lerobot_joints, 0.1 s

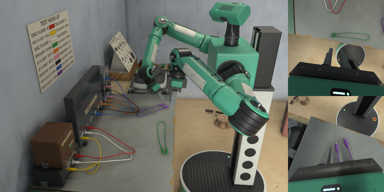R joints 112 12 -130 104 -51 75 38, 431 -81 68, -43 -25 -87, -51 86 0, 30. L joints 143 85 -113 138 108 -102 54, 354 370 274, 14 0 -99, 0 -100 0, 22. Torso joints 532. Base. Camera 357 1402 809, 11 -89 -44, -99 -11 -2
{"right_j1.pos": 112.1, "right_j2.pos": 12.4, "right_j3.pos": -129.6, "right_j4.pos": 104.4, "right_j5.pos": -51.2, "right_j6.pos": 74.5, "right_j7.pos": 38.2, "right_grip.pos": 27, "left_j1.pos": 143.1, "left_j2.pos": 85.4, "left_j3.pos": -113.2, "left_j4.pos": 137.9, "left_j5.pos": 108.4, "left_j6.pos": -102.0, "left_j7.pos": 53.7, "left_grip.pos": 20, "t1.pos": 532.5, "forward.pos": 0.0, "left.pos": 0.0, "turn_left.pos": 0.0}

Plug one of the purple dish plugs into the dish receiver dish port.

{"right_j1.pos": 111.0, "right_j2.pos": 12.8, "right_j3.pos": -129.1, "right_j4.pos": 104.3, "right_j5.pos": -52.2, "right_j6.pos": 74.7, "right_j7.pos": 38.9, "right_grip.pos": 27, "left_j1.pos": 143.1, "left_j2.pos": 85.2, "left_j3.pos": -113.1, "left_j4.pos": 137.8, "left_j5.pos": 108.6, "left_j6.pos": -102.1, "left_j7.pos": 53.8, "left_grip.pos": 20, "t1.pos": 531.4, "forward.pos": 0.0, "left.pos": 0.0, "turn_left.pos": 0.0}
